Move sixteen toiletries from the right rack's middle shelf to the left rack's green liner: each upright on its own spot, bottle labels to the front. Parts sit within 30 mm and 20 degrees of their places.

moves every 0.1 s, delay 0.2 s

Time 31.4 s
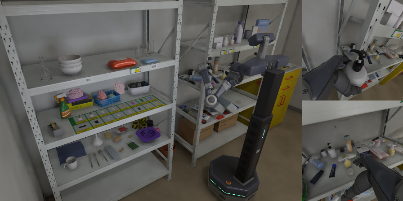C527 R755679785429570504506500600096t515488623i521606624m504606625r487607622l472604602e809711722 L637667709569564533542500409069t515494625i523411625m505410625r490457556l478458551e621692614

hold
Lt504450486i498526497m501526495
hold
hold
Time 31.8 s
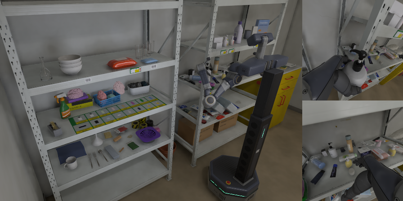C527 R752679785430571504506500600096t515488623i521606624m504606625r487607622l472604602e809711722 L634667708570564533542500409069t515494625i523411625m505410625r490457556l478458551e620692614

Ri501500500r500487501l500497502
Ri502500500m501500500r500460494l502476507
Ri502500500m502500500r502439468l506444494
Rm502500500r503450451l507439465
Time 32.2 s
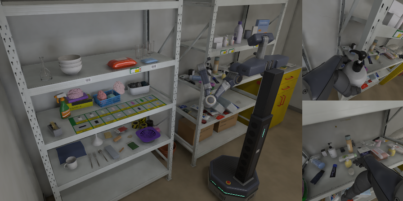C527 R753679785429571504506500600096t515488623i521606624m504606625r488604622l472604603e809711722 L635667708570564533542500409069t513495624i523411625m506410625r490457556l478458551e620692614

Rr502476453l504463454
Rr501496474l501491465
Rr500500491l500500488
Rt500501501i501497501m500498500r500500498l501501495
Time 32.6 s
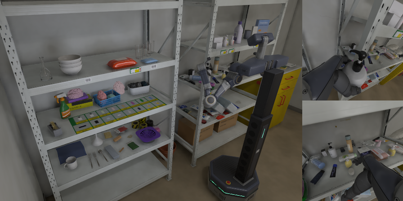C527 R753679785429571504506500600096t515488623i523606624m506606625r490540576l479538575e809711722 L635667708570564533542500409069t513495624i523411625m506410625r490457556l478458551e620692614

R498502506500501500500t500510501i501487501m500490500 Lt507450487
R494505516501502501500t500512501i500486501m500488500
R491507527501505502500t500508501i500496500m500488500
R488510535501507503500t500506500i500498500m500495500
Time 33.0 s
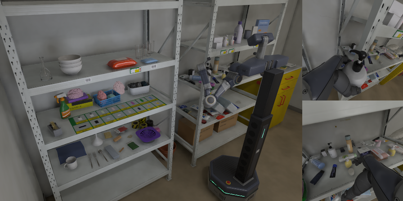C527 R753680786430571505506500600096t515491624i524600626m506603625r490540567l479539561e808711722 L635667708570564533542500409069t513495624i523411625m506410625r490457556l478458551e620692614

R485512540503510504500m500499500
R485513543504513506500t500517501i499490501m500495500r500500498l500500498e483509505
R485512543505515507500t500501500i500499500m500499500r500500499l500500499e482509504
R485512542505516508500e480509505
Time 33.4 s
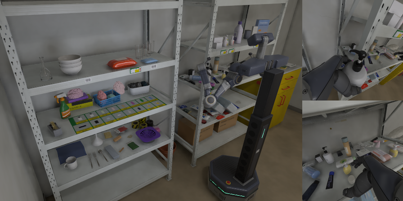C527 R747684802428568513516498599076t515501624i524593626m506593625r490540566l479539560e803713727 L635667708570564533542500409069t514495624i523411625m506410625r490457556l478458551e620692614

R485510543504516508500r500500501l500500501e481505511
R486509545503517507500e482500518
R486507546502517505500e483495524
R485505547501517504500e482491530
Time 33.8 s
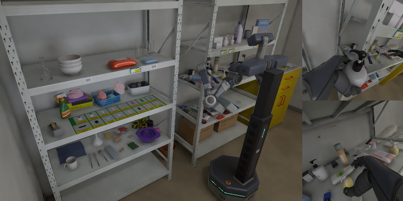C527 R740689822426558533538495592073t515504624i524591626m506591625r490540565l479539559e795716730 L635667708570564533542500409069t515495624i523411625m506410625r490457556l478458551e620692614

R485502548501517503500e480487535
R485500548500517502500e478483537
R486498547500517503500e474479537
R486497545501518503500e471476535
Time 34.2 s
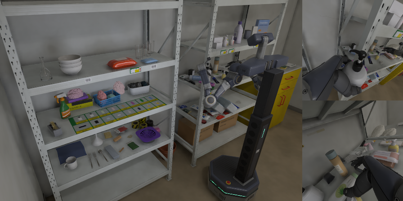C527 R733692844433554552560497580074t515503624i524591626m506591625r490540566l478539560e788712743 L635667708570564533542500409069t515495624i523411625m506410625r490457556l478458551e620692614

R487497538501516502500
R489497530501513502500
R491500523501508502500
R491502520501504502500
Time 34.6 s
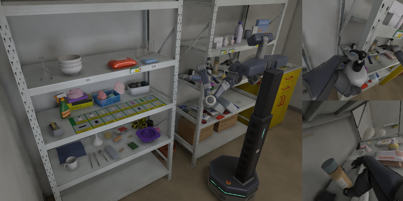C527 R727692864446552566577499564074t515503624i524591626m506591625r490540566l478539560e776702758 L635667708570564533542500409069t515495624i523411625m506410625r490457556l478458551e621692614

R494502513
hold
hold
hold
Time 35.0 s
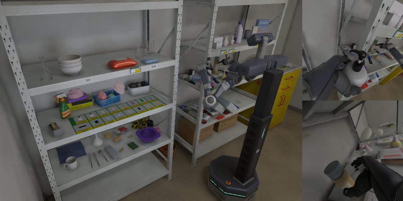C527 R723693874450550571582500558074t515503624i524591626m506591625r490540566l478539560e769697763 L635667708570564533542500409069t515495624i523411625m506410625r490457556l478458551e621692614

hold
hold
R502500500
hold
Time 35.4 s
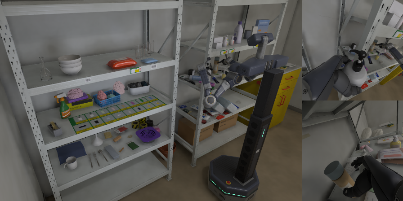C527 R723693874450550571582500557074t515503624i524591626m506591625r490540566l478539560e769697763 L635667708570564533542500409069t515495624i523411625m506410625r490457556l478458551e621692614

hold
hold
R495504503
R489510508
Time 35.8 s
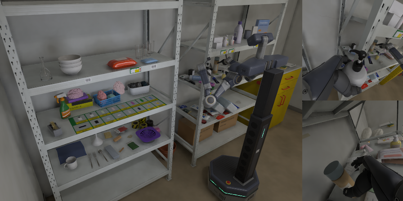C527 R723693874450550571582500557074t515503624i524591626m506591625r490540566l478539560e769697763 L635667708570564533542500409069t515495624i523411625m506410625r490457556l478458551e621692614

R488512512500500499500
R489511514
R491509513
R494507510
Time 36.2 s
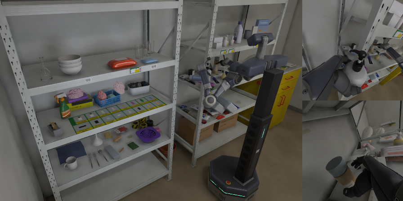C527 R718697878450550571582500558074t515503624i524591626m506591625r490540566l478539560e765695765 L635667708570564533542500409069t515495624i523411625m506410625r490457556l478458551e621692614

R496505507
R498503505
R499501502
hold
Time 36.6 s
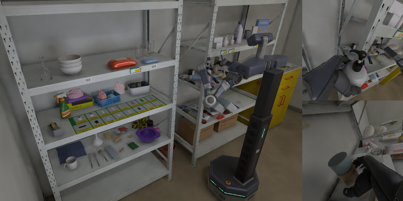C527 R715701883451551571582500557074t515503624i524591626m506591625r490540566l478539560e761691767 L635667708570564533542500409069t515495624i523411625m506410625r490457556l478458551e621692614

hold
Rt500505500i500497500m500496500
Rt500506500m500495500
Ri500497500m500495500
Rt500505500i500496500m500495500
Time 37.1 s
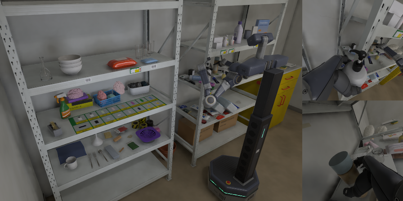C527 R715701884450550571582500558072t515503624i524591626m506591625r490540566l478539560e760690767 L635667708570564533542500409069t515495624i523411625m506410625r490457556l478458551e621692614

Rt500505500m500495500
Ri500496500m500495500
Rt500504500i500496500m500495500
Rt500504500i500496500m501500500
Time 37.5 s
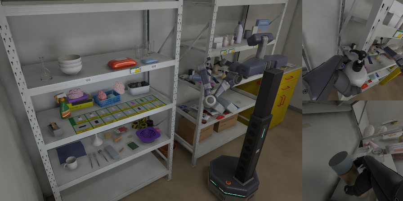C527 R715701884450551571582500558060t515510624i524586626m506584625r490540566l478539560e760690767 L635667708570564533542500409069t515495624i523411625m506410625r490457556l478458551e621692614

Rt500504500i500496500m500501500
Rt500504500i500495500
Rt499500500i500500499m500499500
Rt501517497i499491499m500490498r500500498l501500498
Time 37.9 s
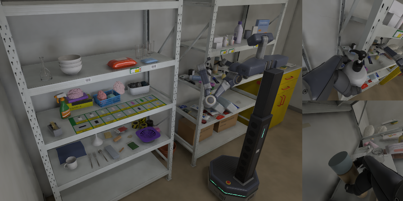C527 R715701884451551571582500557053t515514624i524582626m506583625r490540566l478539560e760690767 L635667708570564533542500409069t515495624i523411625m506410625r490457556l478458551e621692614

Rt503535490i498482497m500481495r500500497
Rt505546483i498475495m499476493l501500497
Rr500500497
Rt505545482i498474494m499475492r500500497l501500497
Rt505545482r500500497
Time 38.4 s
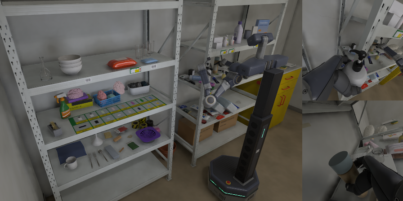C527 R715701884450551571582500558046t515518624i523580625m506580625r490540563l479539557e760690767 L635667708570564533542500409069t515495624i523411625m506410625r490457556l478458551e621692614

Rr500500497l500500498
Rr500501497l500500498
R501498499 Lt506450487i499526498m499526496
R501492499r500501498l500501498
R501486498e502493504
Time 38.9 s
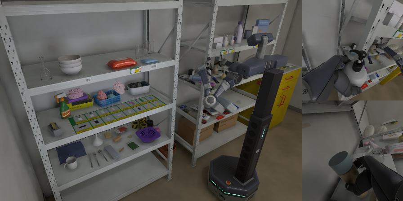C527 R715701884450551571582500558046t515518624i523579625m506579625r490540559l479539554e760691767 L635667708570564533542500409069t515495624i523411625m506410625r490457556l478458551e621692614

R501479497501498501500
R502477494501496501500r500501499l500501499
R502479489501492501500
R503482484502488503500
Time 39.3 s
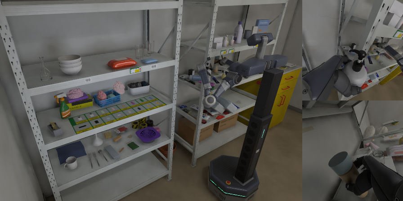C527 R715696883449550570581500559046t514518624i523579625m506579625r490541557l478540552e761689768 L635667709570564533542500409069t515495624i523411626m505410626r490457556l478458551e621692614

R503485475504486505500t506546481r499501499l500501499
R503487466506485507500
R502488458507486508500e527528475
R501489452507487508500e525527472
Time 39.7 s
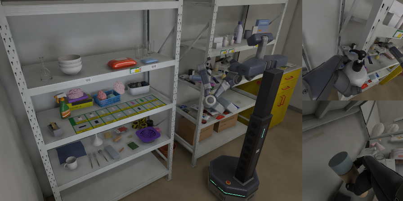C527 R715689877437546563571501571046t514518624i523579625m506579625r490542556l478541551e769695765 L635667708570564533542500409069t515495624i523411626m505410626r490457556l478458551e621692614

R500491449506488506500e520526469
R499493448506489505500e516525468
R498494448505489504500
R498495449504490503500
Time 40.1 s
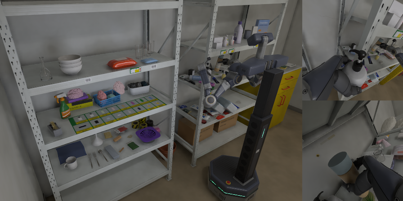C527 R714684854420532552554499584046t514518624i523579625m506579625r490542556l478542551e780707752 L635667708570564533542500409069t515495624i523411626m505410626r490457556l478458551e621692614

R499495449503490501500
R499495448503490500500e509514469
R500495448502489499500
R500496449501489498500
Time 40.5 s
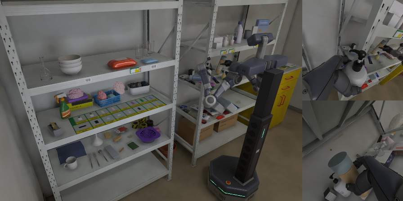C527 R713683834413527542543496590046t514518624i523579625m506579625r490542556l478542551e784717737 L635667708570564533542500409069t515495624i523411626m505410626r490457556l478458551e620692614

R501496449501488497500
R502496451500486495500e508504479 Lt504450486m501526495
R504496456499485493500e515498490
R507497462498484492500
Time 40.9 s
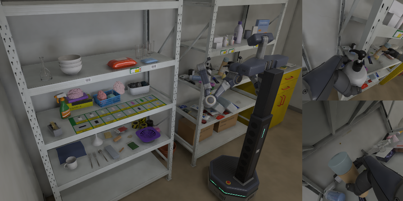C527 R713681808408530526525492596046t514518624i523579625m506579625r490542556l478542551e786722723 L635667708570564533542500409069t515495624i523411626m505410626r490457556l478458551e621692614

R509498469497484491500
R511498474497484491500
R513498474497484492500
R515498473496484493500
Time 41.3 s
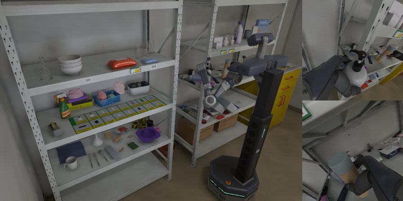C527 R715680792409542504501493600046t514518624i523579625m506579625r490542556l478542551e793720721 L635667708570564533542500409069t514495624i524411626m506410626r490457556l478458551e621692614

R517498469497485495500e518491497
R518498466498487497500
R516498470499491499500e499505487
R513498477499494500500e490509490
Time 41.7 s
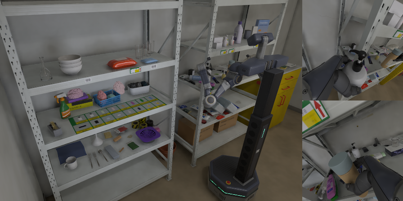C527 R721680778415550482478498598046t514518624i523579625m506579625r490542556l478542551e802715722 L635667708570564533542500409069t514495624i524411626m506410626r490457556l478458551e621692614

R507499487t508546481r500501500
hold
hold
R502499500
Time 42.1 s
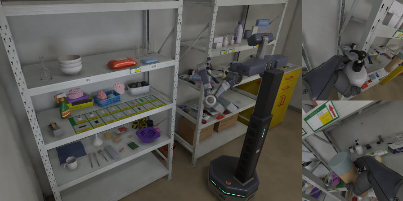C527 R725679770417550476471499596046t515518624i523579625m506579625r490543556l478542551e800718717 L635667708570564533542500409069t514495624i524411626m506410626r490457556l478458551e620692614

hold
hold
B500501500
Lt506450487i498526497 B500504500
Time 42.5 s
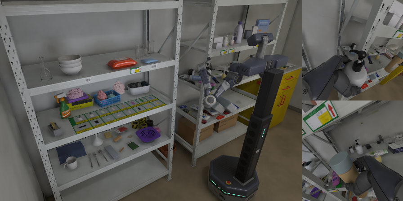C527 R725680770417550475471499596046t516518624i523579625m506579625r490543556l478542551e800718717 L635667708570564533542500409069t514495624i524411626m506410626r490457556l478458551e620692614

B499509500
B499514500
B499519500
B498523501
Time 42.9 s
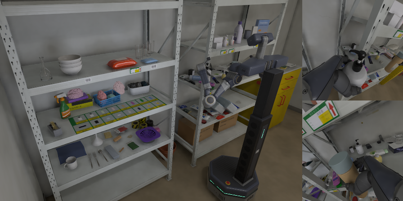C527 R725680770417550475471500596046t516518624i523579625m506579625r490543556l478542551e798718716 L634667708570564533542500409069t514495624i523411626m506410626r490457556l478458551e619692613

B498527501
Rt505546481m500477493 B498531500
B498536500
B497540501
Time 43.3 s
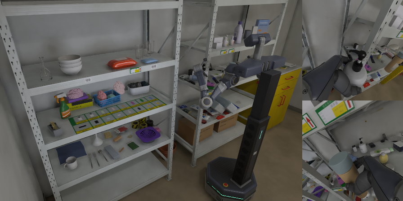C527 R716680763417550475471499596046t516518624i523579625m506579625r490543556l478542551e790718710 L625667701570564533543500410069t514495624i523411626m506410626r490457556l478458551e611692607

B497543501
B496546500
B496550500
B496553501
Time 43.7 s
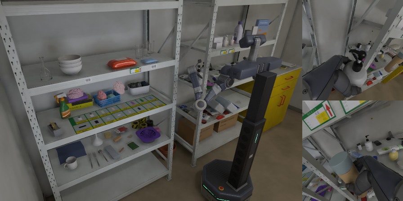C527 R699680752417550475471499596046t515518624i523579625m506579625r490543556l478542551e776718700 L609667690569564533543500410069t514495624i523411626m506410626r490457556l478458551e597692597

B496556501
B496558501
B496560500
B495563501
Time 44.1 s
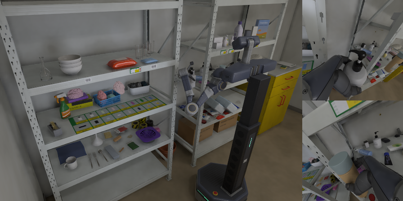C527 R680680737417550475471499596046t515518624i523579625m506579625r490543556l478542551e757718686 L590667675569564533543500410069t514495624i523411626m506410626r490457556l478458551e578692583

Lt507450486 B495565501
B495566501
B495566500
B495567501
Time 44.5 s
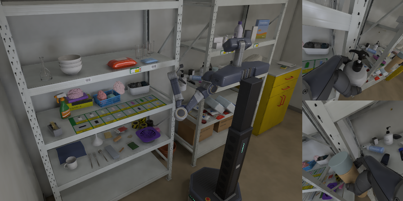C527 R656680720417550475471499596046t515518624i523579625m506579625r490543556l478542551e734718670 L566667658569564533543500410069t515495624i523411626m506410626r490457556l478458551e555692566

B495568501
B495568501
B495568501
B495568501
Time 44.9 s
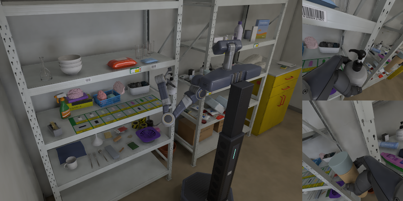C527 R632680702417550475470499596046t515518624i523579625m506579625r490543556l478542551e710718652 L542667639569564533543500410069t516495624i523411625m506410626r490457556l478458551e531692548

B495567500
B496565500
Lt504450486 B496564501
B495562501
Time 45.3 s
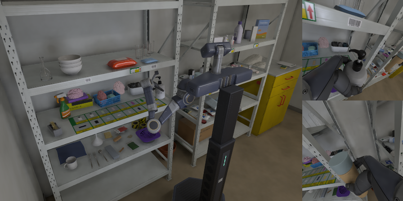C527 R610680686417550474470499595046t515518624i523579625m506579625r490543556l478542551e685718634 L520667623569564534543500410069t516495624i523411625m506410626r490457556l478458551e507692529

B495560501
B496558501
B496555501
B496552500
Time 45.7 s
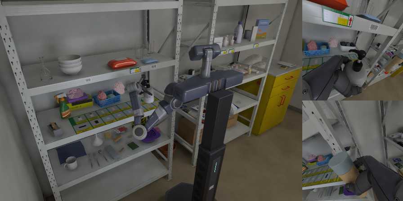C527 R584680667417550474470499595046t515518624i523579625m506579625r490543556l478542551e662718617 L495667604569564534544500410069t516495624i523411625m506410626r490457556l478458551e485692512

B497549500
B497546501
B497543501
B497539500
